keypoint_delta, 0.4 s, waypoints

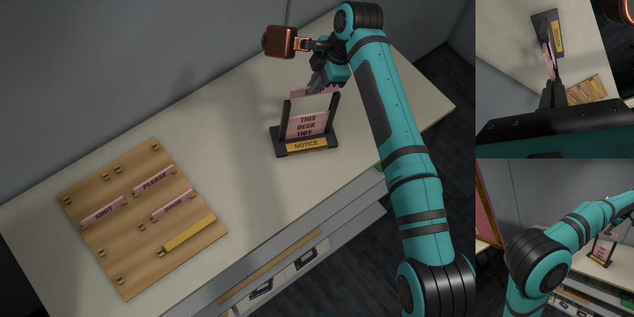R 203 1193 818, -29 95 -6, 21 0 -98, 4. Camera 2244, 2 89 46, 100 -2 0

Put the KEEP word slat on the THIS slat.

R500529500500499495498499504
